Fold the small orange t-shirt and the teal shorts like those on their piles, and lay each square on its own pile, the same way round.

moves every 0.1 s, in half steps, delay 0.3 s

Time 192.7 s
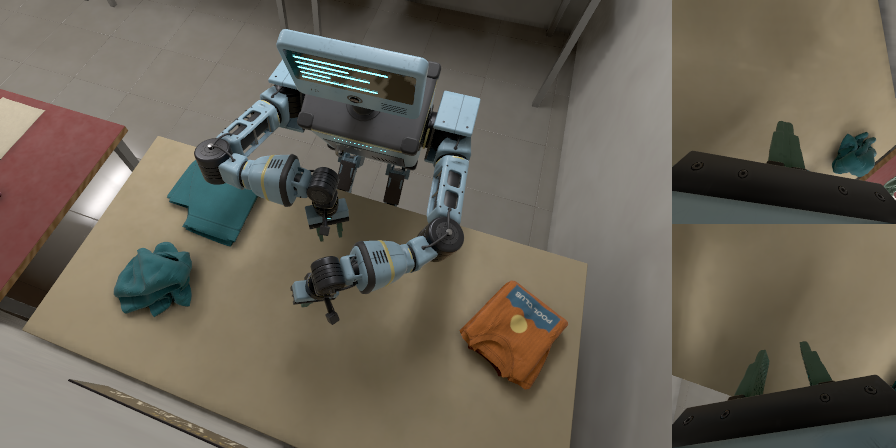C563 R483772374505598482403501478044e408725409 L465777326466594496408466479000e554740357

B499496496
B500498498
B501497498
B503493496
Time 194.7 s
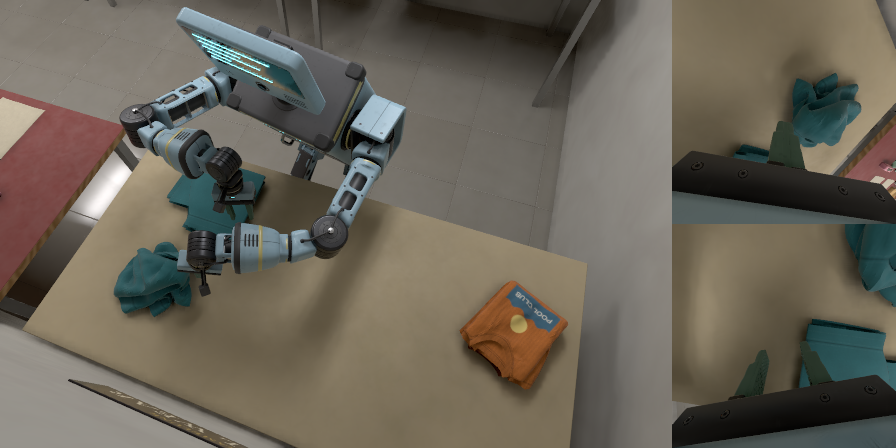C563 R414772392501598481400501499044e351725441 L386777348466594503406466499000e483740359

B512464478
B512466479
B512469481
B511471482
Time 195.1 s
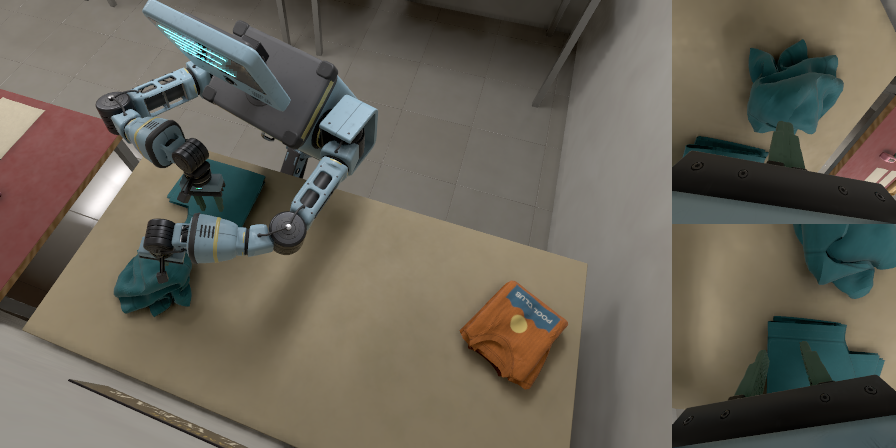C563 R390772400500598481400501506044e331725453 L359777358466594506406466506000e456740362

B510473484
B509476485
B507480487
B506483490
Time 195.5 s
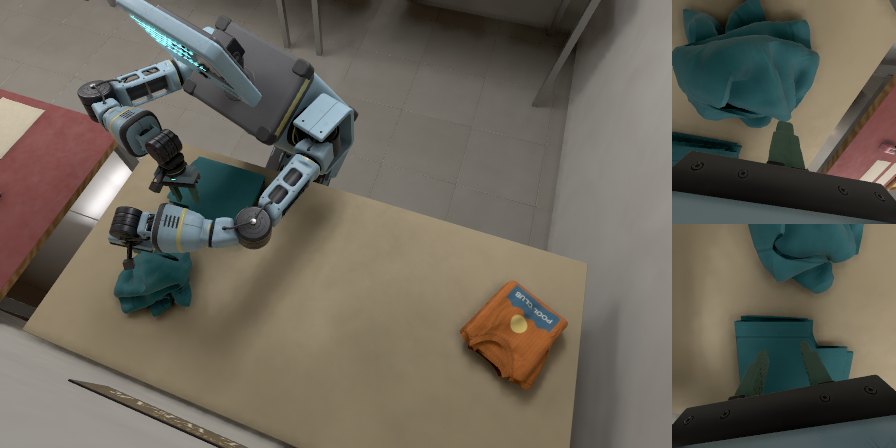C563 R371772407499598481401501512044e314725465 L337777368466594508407466512000e434740366

B505487492
B504490494
B502494496
hold
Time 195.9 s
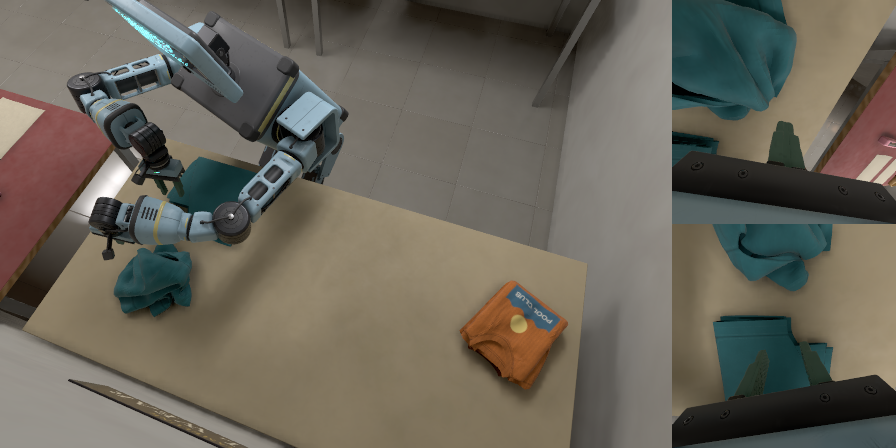C563 R360772413498598481401501516044e304725473 L324777375467594509407466515000e420740370

L502498500
hold
hold
hold
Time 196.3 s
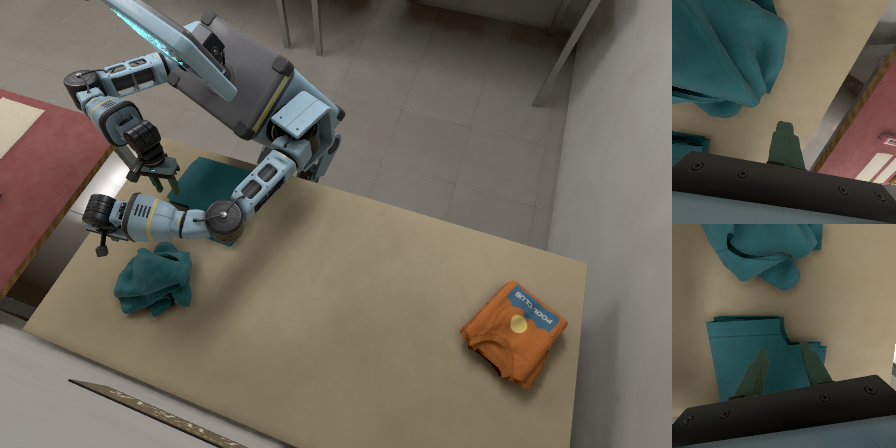C563 R356772415498598481401501517044e301725476 L321777377467594509407466516000e415740371

hold
hold
R502498492500494502500 L508496490498496498500
R504494484502486502500 L516490478498490498510
